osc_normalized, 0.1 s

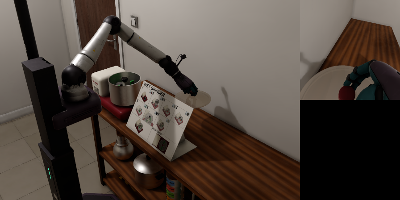R 670 -201 229, 46 -5 -89, -11 -99 0, 26, tips 15 26 124, 24 66 125, 6 67 125, -10 43 56, -22 42 51. Base. Camera -463 -1246 1054, 54 68 -50, 77 -63 -3

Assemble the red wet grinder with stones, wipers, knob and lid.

[-0.047, 0.102, 0.097, 0.002, 0.001, 0.038, 0.77, -0.001, -0.008, 0.000, 0.005, 0.006, -0.001, 0.000, 0.006, 0.000, 0.000, 0.000, 0.000, 0.000, 0.000, 0.000, 0.000, 0.000, 0.000]
